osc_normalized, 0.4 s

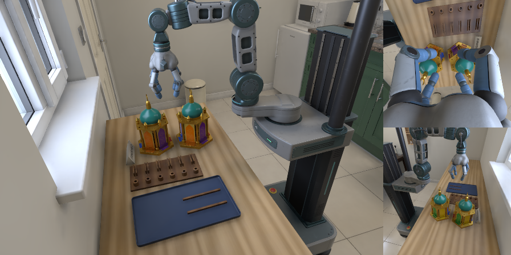R 529 -110 333, 1 0 -100, 58 -81 1, 70, tips 0 -45 157, 44 0 157, 0 44 157, -44 0 158. Base. Camera 665 800 730, -20 -82 -54, -96 28 -7

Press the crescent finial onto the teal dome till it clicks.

[-0.251, 0.403, -0.001, 0.000, 0.000, 0.000, 0.13, 0.000, 0.000, 0.000, 0.000, 0.000, 0.000, 0.000, 0.000, 0.000, 0.000, 0.000, 0.000, 0.000, 0.000, 0.000]
